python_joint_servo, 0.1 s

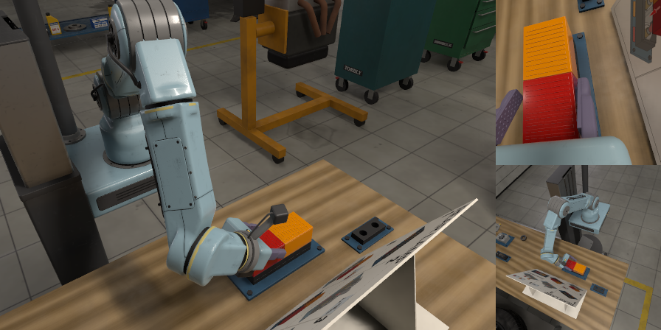R joints 98 52 -5 100 44 80 7, 120 -523 69, 82 -1 -57, -1 -100 0, 72. Torso joints 510. Base. Camera -209 -874 606, 49 65 -58, 80 -60 -1
arm.servo_j([1.703, 0.903, -0.081, 1.739, 0.761, 1.390, 0.129])
arm.gripper.move(0.072)
torso.move(0.510)
base.move(0.000, 0.000, 0.000)

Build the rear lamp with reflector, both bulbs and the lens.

arm.servo_j([1.698, 0.816, -0.092, 1.771, 0.723, 1.427, 0.166])
